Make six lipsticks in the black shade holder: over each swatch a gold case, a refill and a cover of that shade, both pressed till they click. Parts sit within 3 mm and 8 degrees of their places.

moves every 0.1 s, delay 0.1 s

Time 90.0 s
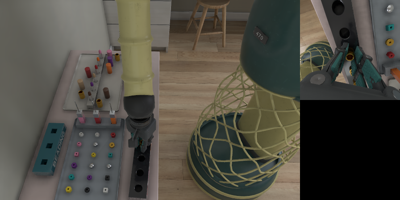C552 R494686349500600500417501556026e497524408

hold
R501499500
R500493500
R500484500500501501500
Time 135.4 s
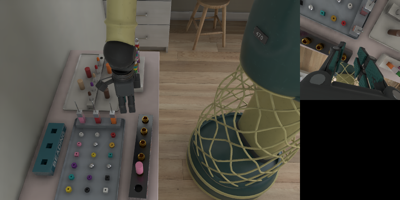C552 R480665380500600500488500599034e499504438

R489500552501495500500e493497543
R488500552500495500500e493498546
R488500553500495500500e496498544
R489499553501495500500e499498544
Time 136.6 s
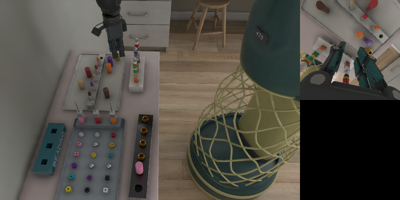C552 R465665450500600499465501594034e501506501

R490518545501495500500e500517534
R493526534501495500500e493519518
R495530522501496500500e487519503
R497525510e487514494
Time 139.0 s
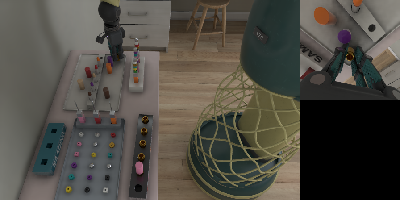C552 R461690466500600500457500590019e490523504

R500498500
R500492499
R501483499
R501469500e519482518
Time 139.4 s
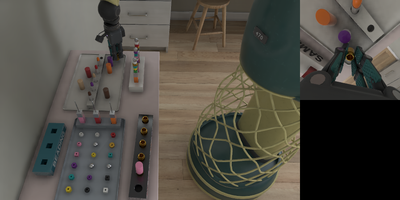C552 R461687466500600500457500591019e492520505

R501458499500499500500e526477526
R501451497500498500500e530476527
R501449493500496500500e531476523
R503451484500496499500e527478515
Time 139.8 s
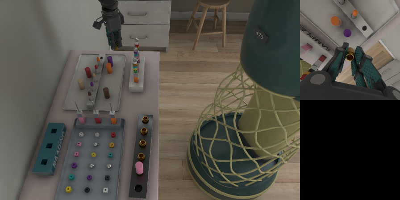C552 R461667465499600500455500589019e505509516

R505454475500495499500e521479505
R506461467501495499500e513481493
R507469459501495499500e505485484
R509478453500495500500e498488476
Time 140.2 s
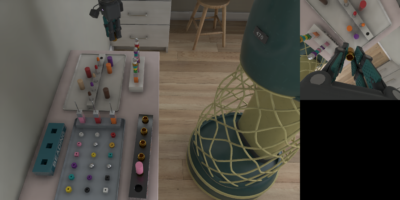C552 R464649451500600501448499586019e511501513

R510485450499495500500e494490470
R510491449499496500500e490494466
R510495448499496500500e489497464
R510498448499495499500e488499461
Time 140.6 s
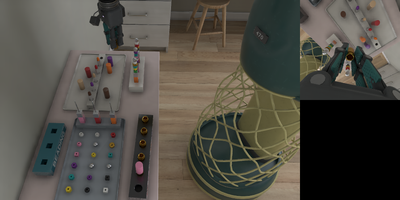C552 R468645429499600501443499582019e507497498

R510500448499495499500e488500460
R510500447499495500500e488501460
R510500447499495500500e490502460
R510500448499495500500e492503460
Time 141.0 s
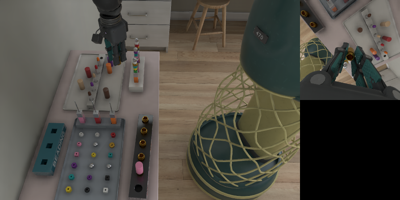C552 R473645406500600500436500577019e503497479

R510500448499495500500e493504461
R510500448499496500500e493505461
R510501448500496500500e493507461
R510500448499495500500e495508462
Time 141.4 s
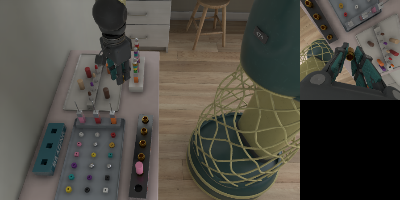C552 R477645384500600501431500573019e500499461

R510500448499495500500e497508462
R510500448499495501500e498508462
R510500448499495500500e498510462
R510500448499495500500e499511462
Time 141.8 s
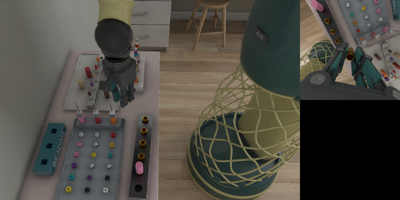C552 R482645361500600500426500567019e499503444

R510501448500496500500e499513462
R510504448499496500500e500515461
R510508449499495500500e500517461
R509513451499495501500e500520460
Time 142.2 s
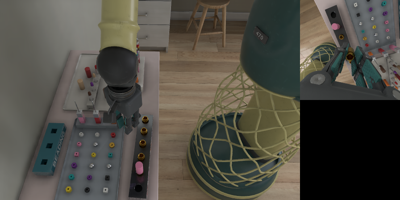C552 R486647338501600501421500562019e498509427

R509519453499495501500e500523460
R509526456499495500500e500527460
R508533461499495500500e499531461
R506541470499495501500e498534465
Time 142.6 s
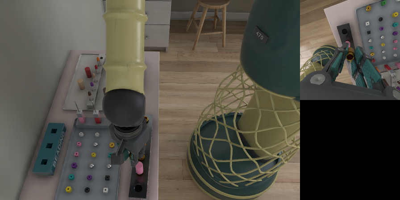C552 R490657319501600500417500556019e498521409

R504545478499496501500e497535470
R502543487499496501500e496532477
R501538494500497501500
R501528498500498500500
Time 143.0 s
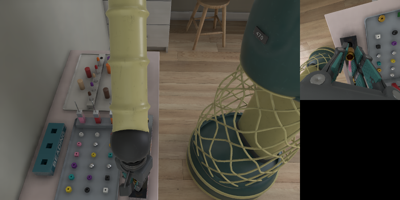C552 R491676312500600501414500551019e496535398

R500517500499498500500
R499507501
R500502501
hold
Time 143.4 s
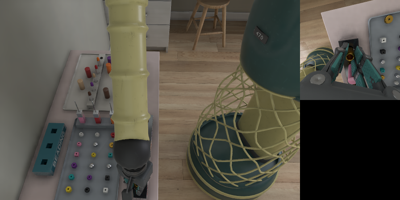C552 R491680312500600500413500549019e496538397

hold
R500504500
R500507500
R500508500
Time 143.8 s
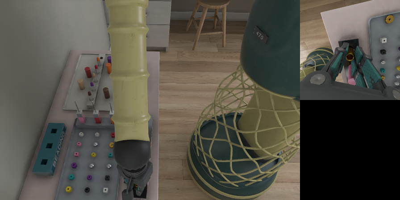C552 R491682312500600500413500549019e496539396

R500507500
R500507500
R500507500
R500506500
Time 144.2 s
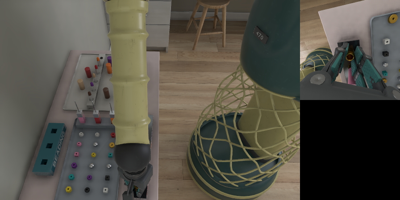C552 R491685311500600500413500549019e496541395

R500505500
hold
hold
R500501500500500500515
